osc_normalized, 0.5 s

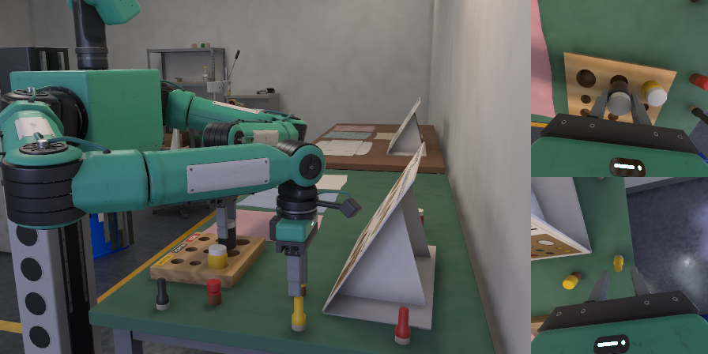R 629 -296 888, 1 0 -100, 0 -100 0, 40. L 409 -55 886, 1 0 -100, -2 -100 -1, 41. Base. Camera 803 -1066 1250, -28 94 -22, 96 28 -2

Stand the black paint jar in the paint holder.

[0.000, 0.000, 0.000, 0.000, 0.000, 0.000, 0.27, 0.029, 0.011, -0.048, 0.000, 0.000, 0.000, 0.35, 0.000, 0.000, 0.000]
